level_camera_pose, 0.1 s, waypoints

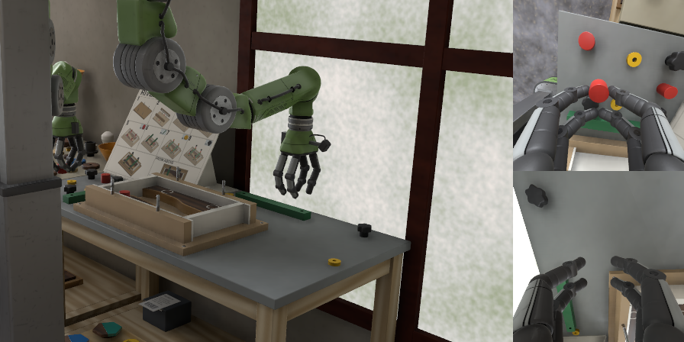R 117 439 1591, 0 100 0, -69 0 -73, 36, tips 18 -26 146, 18 26 147, -18 26 146, -18 -26 146. L -521 478 1871, 0 100 1, 56 0 83, 23, tips 18 19 147, 18 -19 146, -18 -7 143, -18 7 143. Base. Camera 1333, 1 24 97, 100 -4 0
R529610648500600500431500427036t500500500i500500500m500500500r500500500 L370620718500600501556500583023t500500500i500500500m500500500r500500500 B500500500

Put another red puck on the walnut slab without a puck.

L383616717500600500575500567008t500490497i500514495m500501500r500499500
